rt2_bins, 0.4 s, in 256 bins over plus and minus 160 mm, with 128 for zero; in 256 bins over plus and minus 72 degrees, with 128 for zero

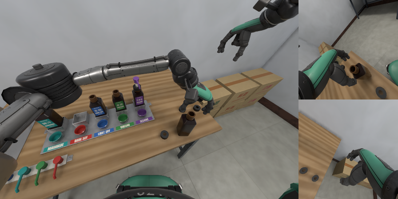R 580 -353 330, 0 1 -100, 98 20 0, 72, tips 15 3 124, 24 90 126, 6 90 126, -10 40 66, -21 39 59. L 370 -181 192, 0 0 -100, 1 100 0, 74, tips 15 -2 125, 24 -91 125, 6 -91 125, -10 -40 66, -21 -39 60. Base. Head 0 41. Camera 128 0 518, 68 0 -74, 0 -100 0

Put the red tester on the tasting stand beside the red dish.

0 128 128 128 128 128 128 63 128 128 128 128 128 128 128 128 128 128 128 128 128 128 128 129 128 94 128 128 128 59 128 128 128 128 128 128 128 128 128 128 128 128 128 128 128 128 128 128 128 128
